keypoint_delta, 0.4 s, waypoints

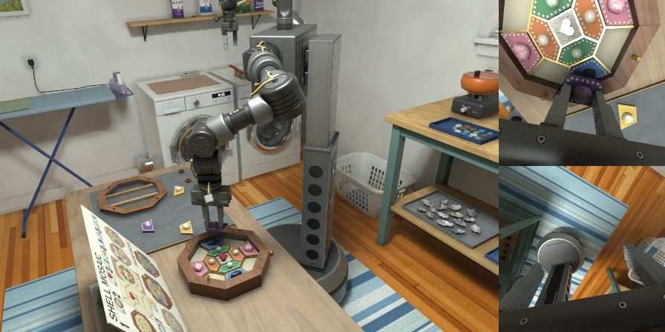R -113 307 2003, 0 100 0, 37 0 93, 110. L -138 656 912, 0 100 0, -99 0 17, 31. Base. Camera 763, -2 46 89, 100 5 0

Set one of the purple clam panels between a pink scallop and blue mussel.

R500500500 L551511493531501499469501504 B500500500
